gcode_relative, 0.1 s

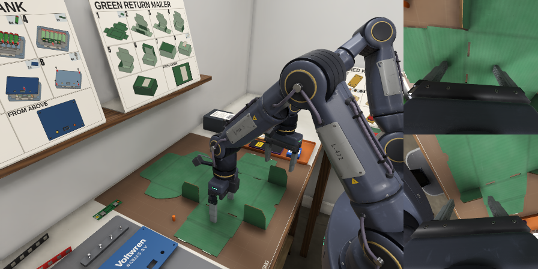R 369 -113 94, 0 0 -100, 98 -22 0, 80. L 474 102 15, 0 0 -100, 1 -100 0, 110. Base. Camera 192 696 593, 46 -77 -45, -86 -52 0

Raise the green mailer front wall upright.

T1 G91 G1 X-0.3 Y-0.1 Z0.3 A0.1 B0.1 C2.0 S80.3
